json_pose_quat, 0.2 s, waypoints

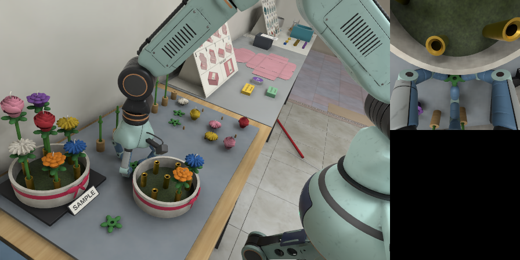R 484 186 8, 0 0 -100, 67 75 1, 28, tips 0 -23 131, 19 11 131, -19 11 131. Base. Camera 186 638 512, 26 -79 -55, -89 -42 18
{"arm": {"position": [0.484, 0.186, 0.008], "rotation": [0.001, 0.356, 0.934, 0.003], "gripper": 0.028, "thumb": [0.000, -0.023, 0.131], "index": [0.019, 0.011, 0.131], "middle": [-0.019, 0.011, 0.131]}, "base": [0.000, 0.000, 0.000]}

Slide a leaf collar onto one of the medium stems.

{"arm": {"gripper": 0.013, "thumb": [0.000, -0.020, 0.130], "index": [0.015, 0.009, 0.130], "middle": [-0.015, 0.009, 0.130]}}
